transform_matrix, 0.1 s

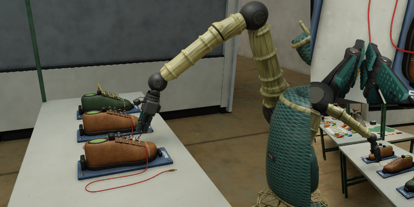R 763 -140 892, 33 5 -94, 15 -99 1, 6. Camera 767 969 1426, -6 -94 -35, -100 7 -1
matrix: 0.931 0.155 0.332 0.763 0.148 -0.988 0.046 -0.140 0.335 0.007 -0.942 0.892; gripper: 0.006

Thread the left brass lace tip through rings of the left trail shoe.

matrix: 0.929 0.232 0.288 0.766 0.226 -0.973 0.057 -0.141 0.293 0.012 -0.956 0.936; gripper: 0.000
